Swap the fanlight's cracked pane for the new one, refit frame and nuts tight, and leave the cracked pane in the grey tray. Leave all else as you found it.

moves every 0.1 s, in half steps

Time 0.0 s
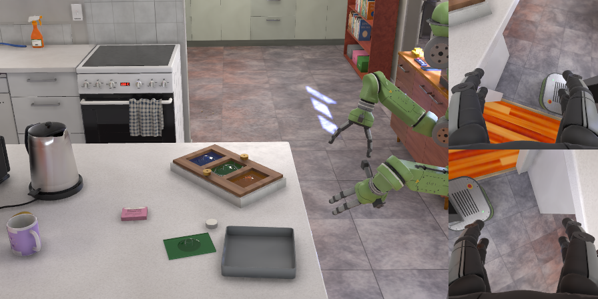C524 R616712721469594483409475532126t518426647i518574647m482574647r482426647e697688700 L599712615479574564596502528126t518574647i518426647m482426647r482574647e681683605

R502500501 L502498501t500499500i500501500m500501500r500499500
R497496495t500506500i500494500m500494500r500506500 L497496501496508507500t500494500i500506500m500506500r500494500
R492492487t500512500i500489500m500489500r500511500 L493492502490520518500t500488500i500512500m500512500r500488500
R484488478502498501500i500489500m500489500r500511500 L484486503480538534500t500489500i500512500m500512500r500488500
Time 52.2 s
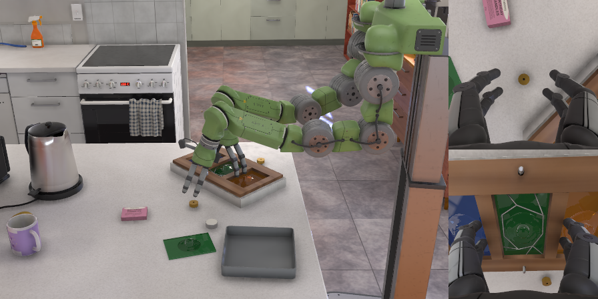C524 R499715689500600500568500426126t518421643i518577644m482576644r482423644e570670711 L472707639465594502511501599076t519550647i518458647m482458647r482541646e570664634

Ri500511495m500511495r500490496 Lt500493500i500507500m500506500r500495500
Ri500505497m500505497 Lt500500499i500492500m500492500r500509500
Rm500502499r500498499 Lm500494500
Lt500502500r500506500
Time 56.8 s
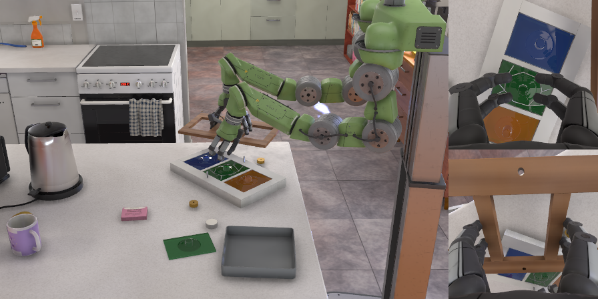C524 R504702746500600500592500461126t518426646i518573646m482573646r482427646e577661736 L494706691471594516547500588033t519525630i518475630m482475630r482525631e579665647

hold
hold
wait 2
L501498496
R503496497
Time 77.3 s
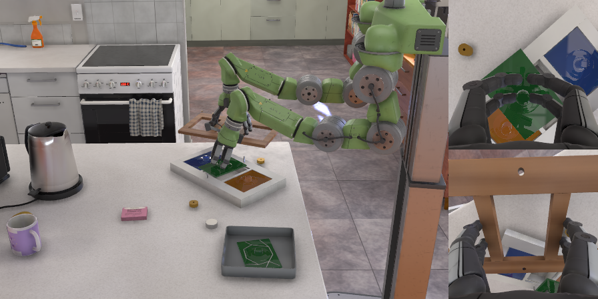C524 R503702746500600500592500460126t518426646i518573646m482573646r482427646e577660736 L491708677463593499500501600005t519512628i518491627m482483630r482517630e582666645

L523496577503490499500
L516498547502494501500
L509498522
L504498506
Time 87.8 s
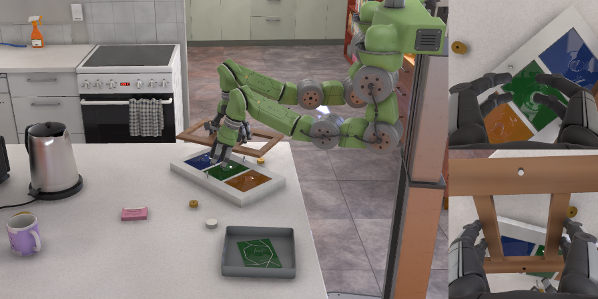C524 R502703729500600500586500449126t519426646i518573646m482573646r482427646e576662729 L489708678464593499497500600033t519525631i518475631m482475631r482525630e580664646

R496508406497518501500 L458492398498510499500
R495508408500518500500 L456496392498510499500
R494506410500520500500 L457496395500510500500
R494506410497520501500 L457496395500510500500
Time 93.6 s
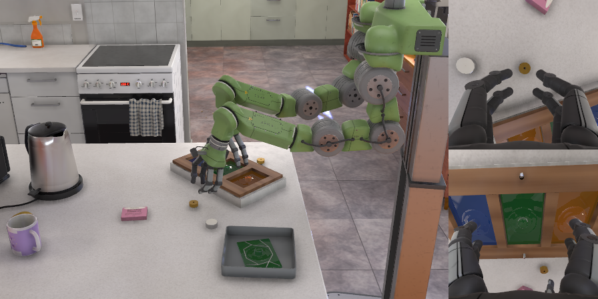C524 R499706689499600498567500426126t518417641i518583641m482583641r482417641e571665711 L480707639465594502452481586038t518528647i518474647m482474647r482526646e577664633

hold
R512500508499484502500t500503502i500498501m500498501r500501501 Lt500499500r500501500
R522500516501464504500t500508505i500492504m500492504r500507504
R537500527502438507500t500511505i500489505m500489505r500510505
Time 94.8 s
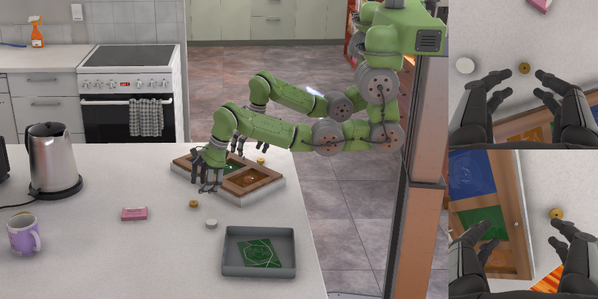C524 R522707707482598497576515564095t518440647i518552647m482552647r482449646e602672723 L480707639465594502452481586037t518527647i518473647m482473647r482527647e577664633

R554502539520406511500t500509500i500488500m500488500r500513500
R554502539520406511500t500509500i500488500m500488500r500513500e568510518 Le498498499
R554502539521406511500t500509500i500488500m500488500r500512500e570512517
R552502539523406512500t500509500i500488500m500488500r500512500
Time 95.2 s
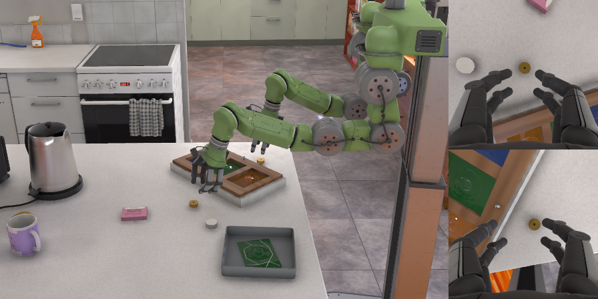C524 R532707715475597497518507598071t518451647i518538647m482538647r482464646e617674727 L480707639465594502452481586037t518527647i518473647m482473647r482527647e577664633

R549502535524410510500t500510500i500488500m500488500r500511500
R541502528521430507500t500510500i500495500m500495500r500505500
R529500520515452505500t500510500i500495500m500495500r500505500
R515500511508474503500t500512500i500496500m500496500
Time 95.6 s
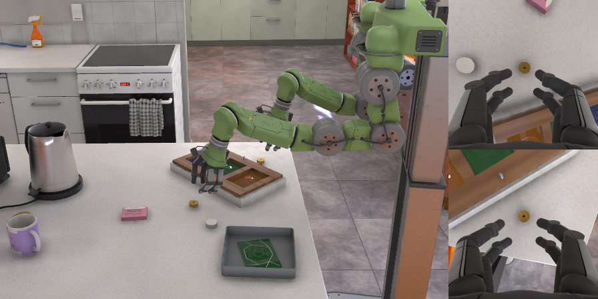C524 R539707720471596497473494596051t518463647i518530647m482530647r482472646e629674729 L480707639465594502452481586037t518527647i518473647m482473647r482527647e577663633

Rt500508500i500499500m500499500r500501500
Rt500506499i500489498m500489498r500510498
Ri500499500m500499500r500501500
R503500499t500505499i500494499m500494499r500505499
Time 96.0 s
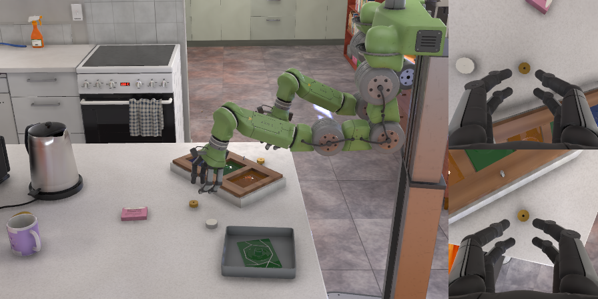C524 R539707720471596497471494596037t518471646i518524646m482524646r482476646e630673729 L480707639465594502452481586037t518527647i518473647m482473647r482527647e577663633

Rt500502500i500504501m500504501r500496501
R503500499
R503500497
hold
hold
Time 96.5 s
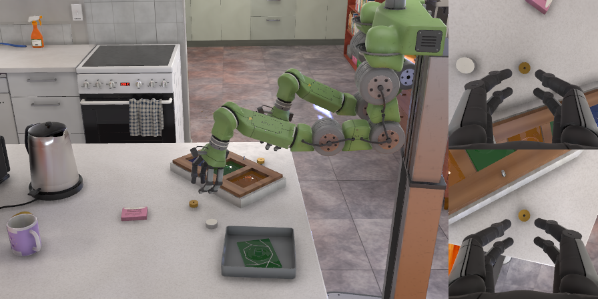C524 R540708720471596497472494596038t518473646i518527647m482527647r482474646e630673729 L480707639465594502452481586037t518527647i518473647m482473647r482527647e577663633

hold
R498508499500504494500 L499504502501498496500
R496516501500508487500 L497512503501498490500
R489528501499514478500 L492522506501498479500
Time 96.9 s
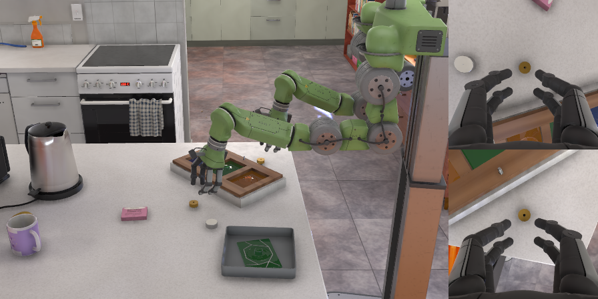C524 R539710720477597498475496597038t518473646i518527647m482527647r482474646e627673729 L479709639470595502451483585037t518527647i518473647m482473647r482527647e575663633

R485538499499520470500 L487530508499498472500
R484544499499520470500 L484532509497498470500
R487540500500516475500 L486532510497498470500
R496536501502512482500 L491530508500498475500
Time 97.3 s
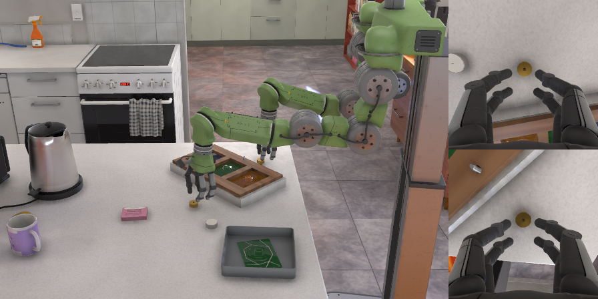C524 R536718720495600499486500599038t518473646i518527647m482527647r482474646e615671727 L477716641489599501447493585037t518527647i518473647m482473647r482527647e561657635

R500532500501508490500 L496526505500498481500
R503524499 L501526504500498487500
R504514499 L501522503498498493500
R503506499500500500500 L501518503
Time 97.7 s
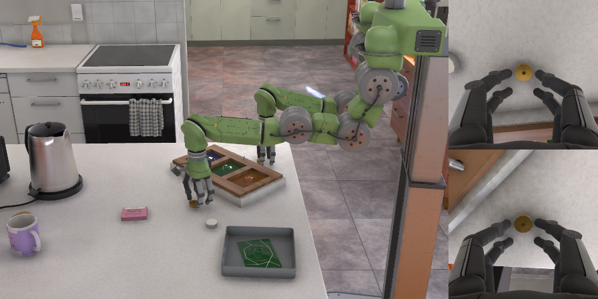C524 R536724719500600500490500599038t518473646i518527647m482527647r482474646e612673727 L476722642500600500445500584037t518527647i518473647m482473647r482527647e553654636

R502502501 L502512501500500500500
L502506501
Re496510501 Le496518501
hold
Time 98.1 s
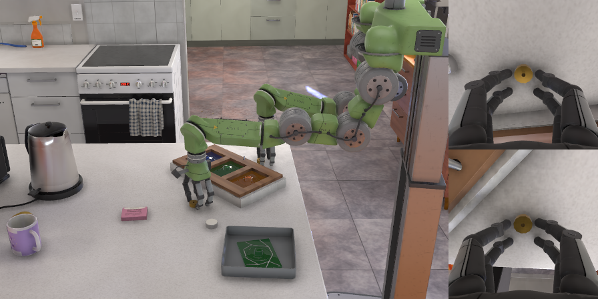C524 R536724720500600500490500599038t518473646i518527647m482527647r482474646e612674727 L476723642500600500445500584037t518527647i518473647m482473647r482527647e553656636

Le496516501
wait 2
L502498501
hold
R502498501
R501498503 L500498500
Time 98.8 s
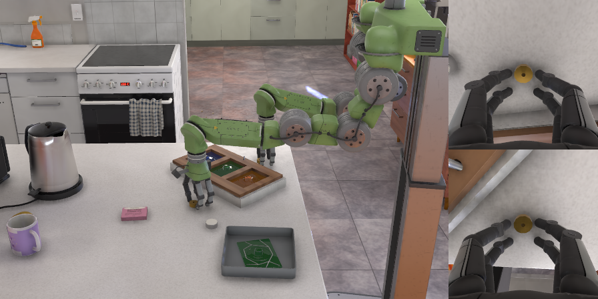C524 R536724720500600500490500599038t518473646i518527647m482527647r482474646e612674727 L476723642500600500445500584037t518527647i518473647m482473647r482527647e553657636

hold
L503500499
hold
hold
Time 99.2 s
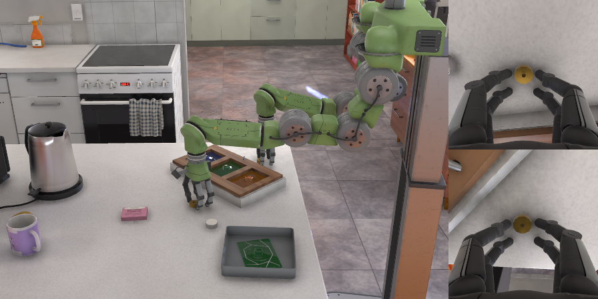C524 R536724720500600500490500599038t518473646i518527647m482527647r482474646e612674727 L476724642500600500445500584037t518527647i518473647m482473647r482527647e553657636

Rt500504500i500494500m500495500r500505500 Lt500495500i500505500m500505500r500495500
R503500499 L504500501
Rt500504500m500494500 Lt500495500i500505500m500505500r500495500
Rt500504500i500495500m500495500r500505500 Lt500496500i500505500m500505500r500495500
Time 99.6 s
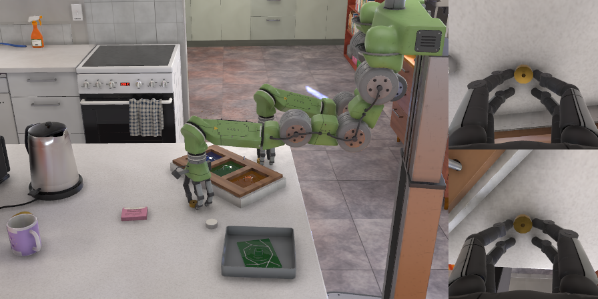C524 R536724720500600500490500599029t518477646i518522647m482522647r482478646e612674727 L476724642500600500445500584028t518522647i518478647m482478647r482522647e553657636

R502500501t500504500r500503500 Lt500496499i500505499m500505499r500495499
Rt500501500i500496499m500497499r500503499 Lt500492497i500511496m500511496r500490496
R504498501t500505498i500490496m500491497r500508497 L502498501t500488495i500517493m500515494r500485494
R504496501t500509497i500484494m500486495r500513495 L502494501m500513495
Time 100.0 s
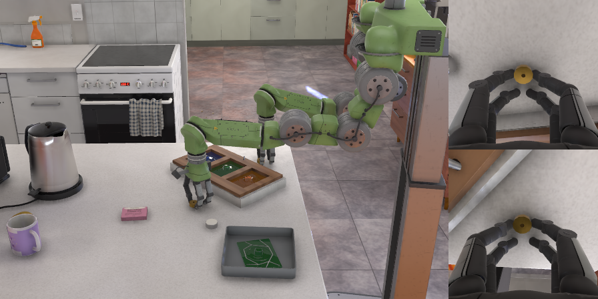C524 R536724720500600500490500599025t518478646i518519646m482516645r482484645e612674727 L476724642500600500445500584024t518520646i518480646m482490643r482510642e553657636

R502494501t500511496i500483494m500486495r500514495 L502490501t500488496i500517494m500509497r500491497
R502490501t500512496i500483494m500489496 L503484499m500504499r500497499
R502480501t500513496 L503468499r500498500e496492499
R503470499 L504450501t500489497i500516495m500501500e497486501
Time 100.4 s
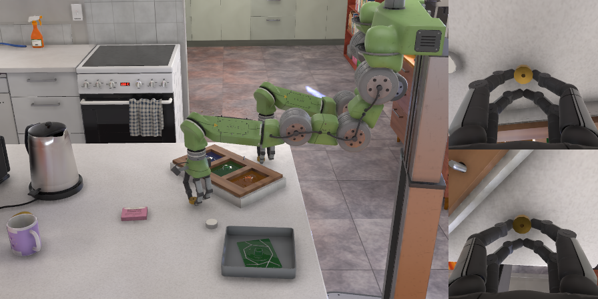C524 R536721720500600500490500599023t518479646i518518646m482506642r482493642e612673727 L476719642500600500445500584023t518520646i518480646m482494642r482507642e553656636

R501460498500498500500r500504499 L504438506500502500500t500490497i500515496m500500501r500500501
R501456498t500511496m500498499r500503499e486488497 L508438513500506500500t500492497i500513496m500498501r500502501
R497452495500496500500t500510497i500486496m500499500r500501500e482492498 L516446528500512500500t500494498i500510497m500496502r500505502e499486504
R492450491500492500500t500509498i500488497m500501501r500499501 L525456546500518500500t500495499i500507498m500494502r500506502
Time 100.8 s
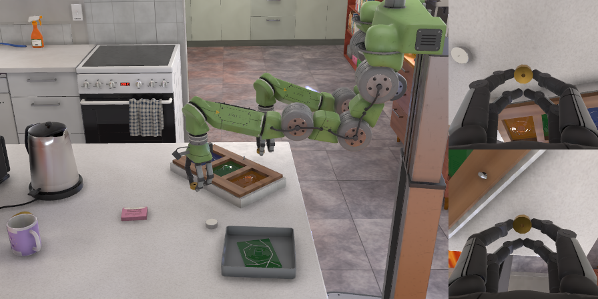C524 R535712719500600500487500599024t518479646i518519647m482507642r482493642e610670727 L478708646499600500450499587024t518520647i518480647m482491643r482510643e554652637

R482458484500484500500t500508498i500489497m500502501r500498501e486484497 L533472566500524500500t500496499i500506498m500493502r500507502e518486527
R475468475500476500500t500506498i500490497m500503501r500497501e482494496 L539486580501528498500t500497499i500504499m500494502r500506502e521490530
R467480468500470500500t500505498i500492497m500505501r500495501 L543496586499532497500m500495501
R463488465501468498500t500504499i500494498m500506502r500494502 L543500586500534500500m500498501
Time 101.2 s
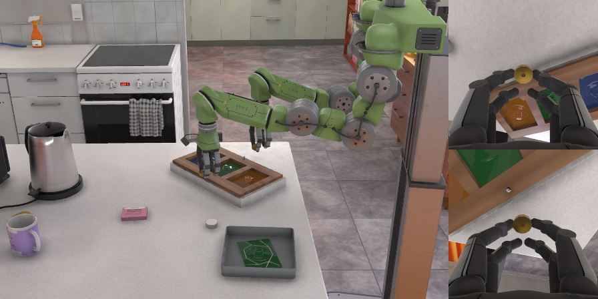C524 R529706713500600501470499595024t518479647i518519647m482510644r482489643e604667725 L485705662500600500470500595025t518521647i518479647m482484645r482516645e559651643

R465494467498470499500t500503499i500495499m500505502r500495502 L540500583500532500500t500493498i500509497m500503499r500497499
R472500472497474501500t500505498i500493498m500501501r500499501 L535502573501528498500t500490497i500513496m500508497r500492497
R483504482499482502500t500509497i500489496m500495498r500505498 L525506546501518498500i500514495m500509497r500491497
R493506489i500488496r500505498 L512508521t500491497i500513496m500505498r500495498
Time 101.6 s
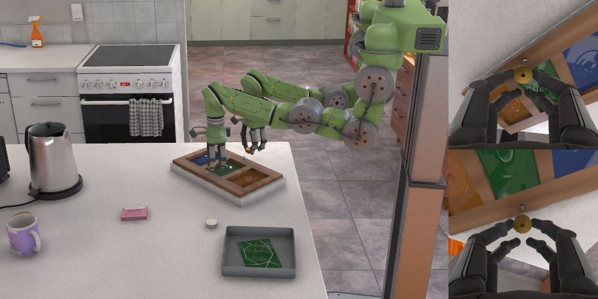C524 R524707708500600500455500589024t518479646i518519647m482511644r482489644e597665723 L491707674500600500486500599024t518520647i518480647m482491643r482509643e563652648

Rt500509497i500487496m500494498r500506498 Lt500494498i500510497m500498501r500501501
Rm500498499r500502499 L503500499502500501500t500495498i500507498m500495502r500505502
Rt500508497i500488496r500500501 L503498499t500497498i500506498m500493502r500507502
Rt500506498i500491497m500503501r500497501 Lt500497499i500505499m500494502r500506502
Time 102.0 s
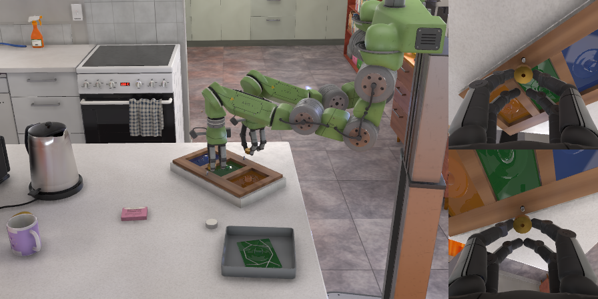C524 R524707708500600500455500589024t518479646i518519647m482507643r482491643e597665723 L491707675500600501486499599025t518520646i518479647m482487645r482514645e563652648

Rt500504499i500493498m500505502r500495502 Lt500497499i500503499m500495501r500505501
R498498499i500494498m500506502 L498500499t500494499i500508498m500501500r500499500
R491500495t500505499i500493498m500503501 L492500497t500490497i500514495m500508497r500492497
R484500490502500501500t500506498i500492498m500500501r500501500 L484502497499500502500t500488495i500518493m500512495r500488495
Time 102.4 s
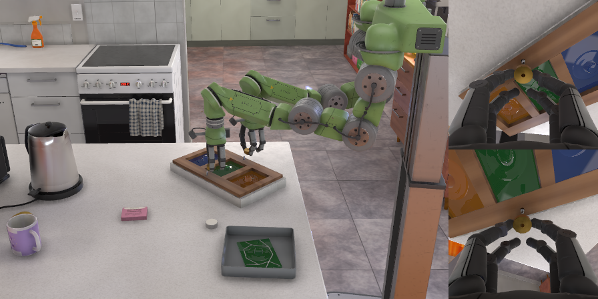C524 R522708708500600500455500589025t518479647i518519647m482512645r482487645e596665722 L490707675500600501486499599024t518520647i518480647m482488644r482512644e563652648

R479500489t500508498i500489497m500496499r500503499 L480504496t500489496i500516494m500509496r500491496
R482504492502500501500r500504499 L486508497t500491497i500513496m500502500r500498500
R491510495t500507498i500490497m500498499r500501500 L494510500501500503500t500493498i500510497m500496502r500504502
R501512498t500505499i500492498m500502501r500498501 L500512500t500494499i500508498m500495503r500506503
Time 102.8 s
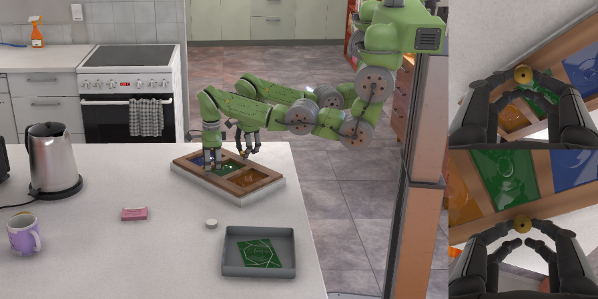C524 R519709706500600501455499589024t518479647i518519647m482509644r482490644e592665721 L486710674499600501486499599024t518520647i518480646m482491643r482509643e560653649

R503512499i500494498m500504501r500496501 L503510499t500495499i500507498m500494502r500506502
R504512501t500504498m500505501r500496501 L504508499t500496499i500506499m500495502r500505502
R502508501t500503499i500495499m500504501r500496501 L502506501i500505499m500496501r500504501
Rm500503501 L502504501t500496499m500496501r500503501
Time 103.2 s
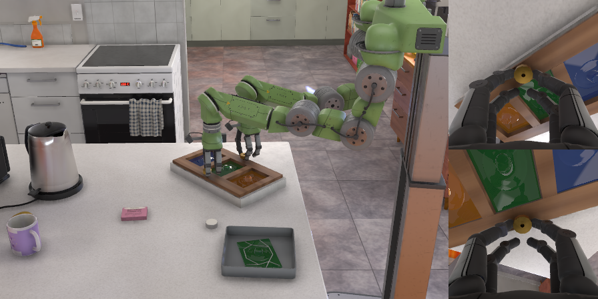C524 R519711706500600501455499589025t518479647i518520647m482514645r482486645e593667721 L487711674499600501486499599025t518520647i518479647m482486645r482515645e561654648

Rt500504499i500494498m500500501r500499500 Lt500497499i500504499r500503501
Rt500507498i500490497m500495499r500504499
hold
R503500499500502500500i500491497m500497499r500503499 L502500501500502500500r500501500
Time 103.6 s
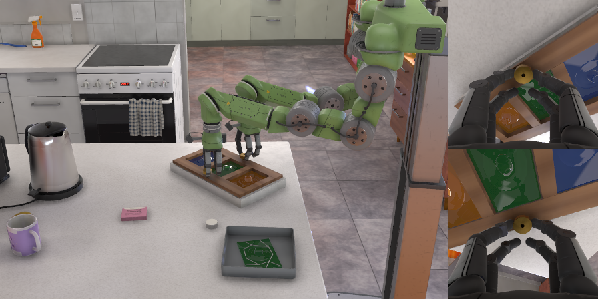C524 R519711706500600501455499589024t518479647i518519647m482511645r482488645e593667721 L487712674499600501486499599025t518520647i518479647m482484646r482517646e561654648

R503500497498518499500t500505499i500493498m500501500r500499500 L501500496499520497500t500496499i500505499
R504500495498542499500t500504499i500494498m500503501 L502500494499542497500i500506499m500501500r500499500
R504498489497572501500i500494498m500504501r500497501e499498497 L499500489499572497500t500495498i500508498m500503499r500497499e492518497
R503500484499596502500t501503499i500495499r500497501 L499500485500596500500t500494498r500496499
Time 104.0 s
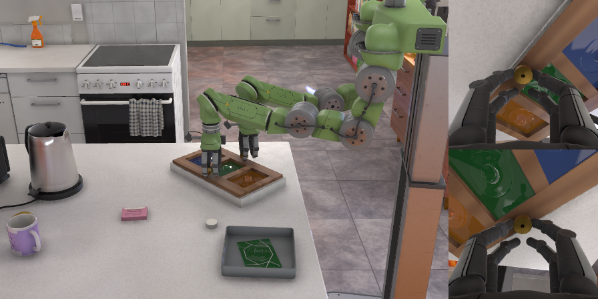C524 R519711704500600500490500600025t518479647i518520647m482513645r482486645e593667721 L487712673500600500523500597025t518520647i518479647m482485645r482516646e560655648

R499500483500610500500i500496499r500497501 L495500484500610500500t500496499i500507498m500502500r500498500
R497498482500612500500m500502501 L492498485500612500500m500499500
R495498484500612500500t500502500 L489500488500612500500t500497499i500506498r500502500
R492500487500612500500m500501500 L487500489500612500500r500502500
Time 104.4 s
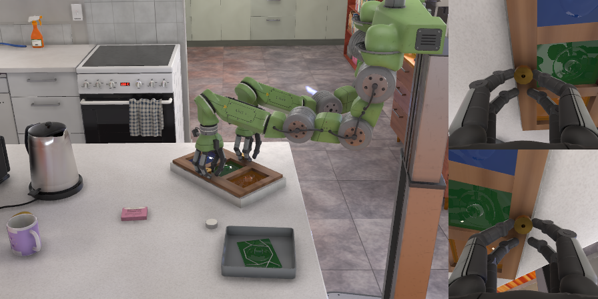C524 R518711701500600500564500576025t519479647i518521648m482515646r482484646e591670719 L485712670500600500585500552025t518520647i518479647m482485645r482515645e558659647

R489500488500612500500t500502499i500494498e483504494 L485498493500612500500i500504499m500498501r500502500e481516500
R487500489500612500500t500502499 L486498497500612500500i500505499m500500501
R485498493499612502500e480500496 L485498501500612500500t500492498i500510497m500504499r500495499e487506502
R484498497499612502500t500503499i500492498m500499500r500501500 L484498503500614500500t500490497i500513496m500508497r500492497
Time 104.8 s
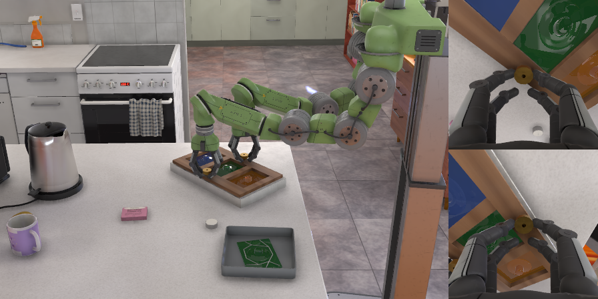C524 R515711700500600501600500507026t519480646i518522647m482515646r482484646e587671718 L481712669500600500597500475024t518520647i518480647m482486645r482515645e555661648

R485498501499612502500t500506498i500486496m500494498r500506498 L487498506500612500500t500491497i500512496r500493498
R484498505500612500500i500485495m500492497r500507497e481496500 L489498509502612501500t500493498i500509498m500501500r500499500
R485498508500612500500i500487496m500494498r500506498 L489498513502612501500t500494498i500508498m500497501r500503501
R488498511499612502500t500504499i500489497m500499500r500501500e486494504 L493500515499612502500t500495499i500506498m500495502r500505502
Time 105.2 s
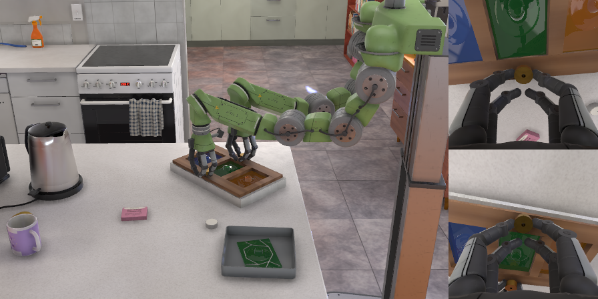C524 R512712701500600500575500434024t519480646i518521647m482509643r482490643e584672718 L478712671500600500550500413024t518520647i518480647m482489644r482512644e551662649

R489498513499612502500t500503499i500491497m500503501r500497501 L497500516499612502500t500496499i500505499m500495502r500505502
R492498516499612502500t500503500i500492498m500505502r500496502e490498505 L499498516500612500500r500504501
R494498517500612500500t500503499i500493498r500496501 L503500518500612500500t500496499i500504499m500497501r500503501
R500498519500612500500t500503499i500494498m500504501r500496501e497496508 L505500516500612500500
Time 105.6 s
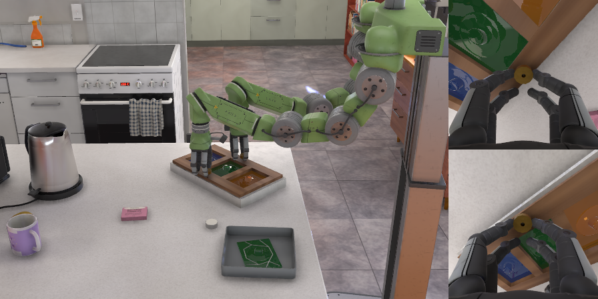C524 R510711704500600500505500400025t519479647i518520647m482513645r482487645e583672719 L478712675500600500473500404025t518521647i518479647m482485646r482516646e550664651

R503498518500612500500r500497501 L509500516500612500500t500497499m500498500r500502500
R507500517500612500500t500503499i501495499e504498508 L512498515500612500500i500504499
R511498516500612500500t500505499i501493498m500498500r500502500e508496507 L515498511502612501500
R515498513500614500500t500509497i501488496m500493497r500507497 L518498508502612501500
